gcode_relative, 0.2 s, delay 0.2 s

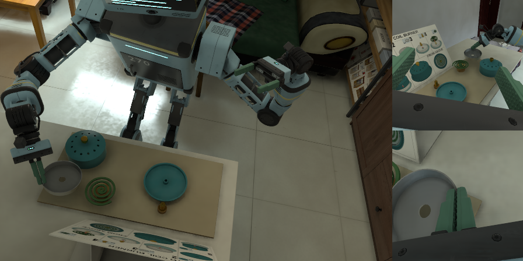R 714 -130 94, 56 52 -65, 69 -73 1, 2. L 302 397 383, 73 -68 -8, -67 -70 -24, 110. Base. Camera 1112 364 1067, -63 -7 -78, -28 95 14

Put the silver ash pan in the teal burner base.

T1 G91 G1 X-15.7 Y37.5 Z2.3 A-0.1 B0.0 C1.0 S0.0
